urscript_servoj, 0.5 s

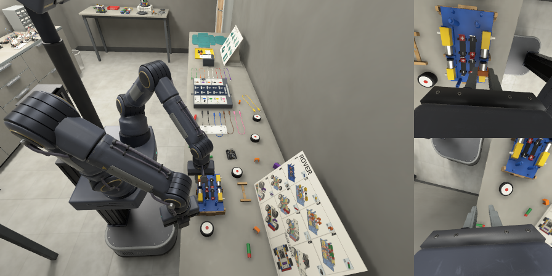R joints -31 5 -54 116 -18 54 58, 334 -358 190, 0 1 -100, 95 32 0, 26. L joints -52 60 -14 84 -3 51 137, 405 -134 95, 0 0 -100, -100 0 0, 24. Torso joints 524. Base. Camera 379 -607 853, 7 70 -71, 100 -5 4
servoj([-0.5466, 0.0876, -0.9446, 2.0314, -0.3070, 0.9450, 1.0171]) # right
rq_move(194) # right
servoj([-0.9159, 1.0417, -0.2356, 1.4704, -0.0592, 0.8941, 2.3833]) # left
rq_move(200) # left
set_torso([0.524])
set_base([0.000, 0.000, 0.0000])

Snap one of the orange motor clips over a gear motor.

servoj([-0.9042, 1.0889, -0.2345, 1.4944, -0.0579, 0.8093, 2.3745]) # left
rq_move(255) # left
set_base([0.000, 0.000, 0.0001])
